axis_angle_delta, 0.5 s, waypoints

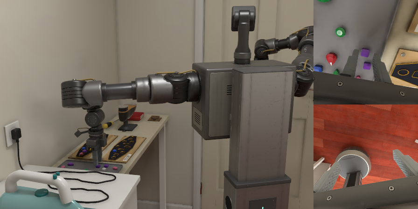R 513 -319 223, 0 0 -100, 0 -100 0, 110. L 310 568 35, 0 0 -100, 89 -46 0, 30. Base. Camera -1220 581 679, 95 -18 -24, -19 -98 -2

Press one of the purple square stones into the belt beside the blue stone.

right position: 0.0 0.0 0.0
left position: 0.0 0.0 -1.3; rotation: 0.13 0.02 0.99 0.1
base: 0.0 0.0 0.0
